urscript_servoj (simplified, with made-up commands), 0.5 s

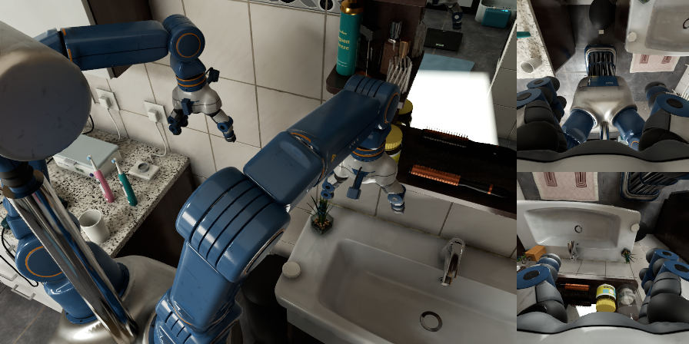R joints 18 -8 4 105 -22 76 -100, 329 -367 1342, 3 -5 -100, 1 100 -5, 105, tips 0 -65 117, 15 63 118, -15 63 118. L joints -42 17 -9 96 -12 78 129, 379 11 1347, -1 -4 -100, 4 -100 4, 105, tips 0 65 117, 15 -63 118, -15 -63 118. Torso joints 339. Camera -213 -455 1967, 60 34 -72, 43 -90 -7
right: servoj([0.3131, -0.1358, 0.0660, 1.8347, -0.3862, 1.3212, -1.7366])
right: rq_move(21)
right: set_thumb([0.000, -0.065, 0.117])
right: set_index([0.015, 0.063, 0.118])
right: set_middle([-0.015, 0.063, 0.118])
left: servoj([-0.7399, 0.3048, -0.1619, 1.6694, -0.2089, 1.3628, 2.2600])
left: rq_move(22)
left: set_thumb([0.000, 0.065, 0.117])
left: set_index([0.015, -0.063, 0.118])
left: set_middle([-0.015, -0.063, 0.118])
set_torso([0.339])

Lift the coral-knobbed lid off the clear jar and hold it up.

right: servoj([0.3198, -0.1296, 0.1078, 1.9648, -0.6691, 0.9564, -1.4920])
right: rq_move(105)
right: set_thumb([0.000, -0.045, 0.116])
right: set_index([0.015, 0.042, 0.117])
right: set_middle([-0.015, 0.042, 0.117])
left: servoj([-0.6555, 0.3295, -0.1855, 1.8430, -0.0142, 1.0613, 2.3624])
left: rq_move(66)
left: set_thumb([0.000, 0.053, 0.117])
left: set_index([0.015, -0.052, 0.118])
left: set_middle([-0.015, -0.052, 0.118])
